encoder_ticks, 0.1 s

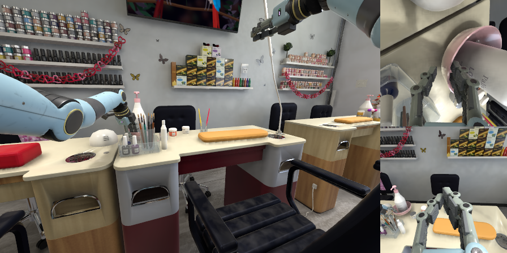R joints 90 -15 46 -137 54 -35, 793 87 472, 65 75 -8, 76 -65 2, 0. L joints 66 36 38 22 -72 -98, 693 634 48, 47 16 -87, 81 30 50, 27. Torso joints 297. Head 26 12. Camera 165 41 253, 88 43 -21, 44 -90 0
3069,1873,2572,487,2664,1648,0,2803,2452,2482,2303,1229,933,27,297,2343,2186

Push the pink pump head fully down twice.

3069,1873,2574,486,2664,1649,0,2743,2487,2653,2341,1117,986,27,297,2343,2186
